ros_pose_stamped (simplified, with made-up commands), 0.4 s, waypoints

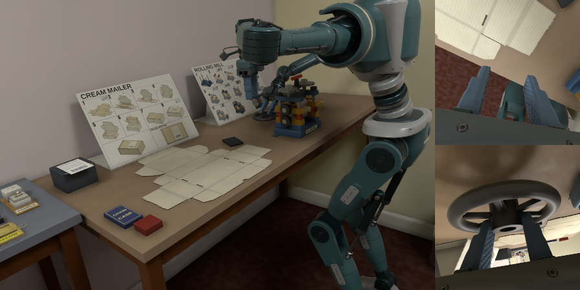R 491 -5 62, 4 70 -71, -100 6 0, 33. L 306 319 229, -1 -1 -100, 27 -96 1, 42. Base. Camera -399 1211 471, 67 -66 -34, -73 -68 -10
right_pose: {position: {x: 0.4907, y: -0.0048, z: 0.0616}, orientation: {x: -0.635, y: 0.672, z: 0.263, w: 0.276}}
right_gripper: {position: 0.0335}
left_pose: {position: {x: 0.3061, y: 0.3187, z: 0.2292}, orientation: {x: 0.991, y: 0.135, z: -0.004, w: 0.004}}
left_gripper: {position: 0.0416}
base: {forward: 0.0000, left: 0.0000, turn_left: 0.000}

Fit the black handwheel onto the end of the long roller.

right_pose: {position: {x: 0.4698, y: -0.0999, z: 0.1323}, orientation: {x: -0.504, y: 0.809, z: 0.209, w: 0.218}}
right_gripper: {position: 0.0000}
left_pose: {position: {x: 0.3059, y: 0.3184, z: 0.2295}, orientation: {x: 0.991, y: 0.135, z: -0.003, w: 0.004}}
base: {forward: -0.0001, left: 0.0002, turn_left: 0.000}
